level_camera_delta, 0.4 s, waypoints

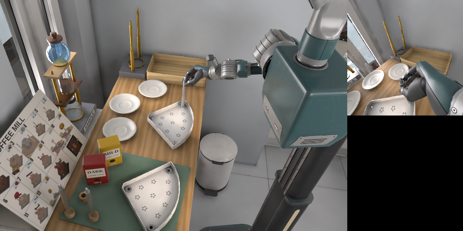R 98 829 1110, -72 68 -16, -22 0 98, 7, tips 14 31 124, 22 54 126, 2 53 125, -13 47 121, -28 49 110. Base. Camera 993, 4 69 73, 100 -5 0

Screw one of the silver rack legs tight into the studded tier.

R500504494499553500493t506538481i497474487m503488493r500500500l500500500
